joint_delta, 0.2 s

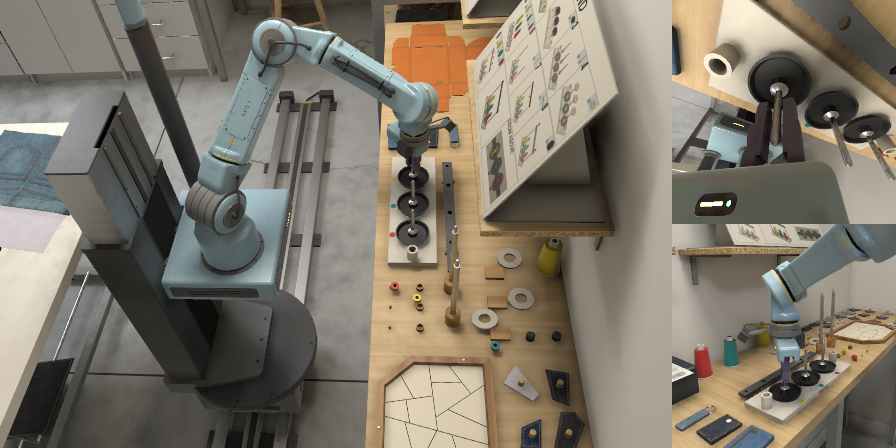R joints -57 38 -64 102 17 77 94, 531 122 73, 0 1 -100, 69 -72 -1, 14. Torso joints 405. Base. Camera 535 -960 1169, -13 63 -77, 99 8 -10

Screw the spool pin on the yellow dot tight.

R536462579495454460289500 B500500500
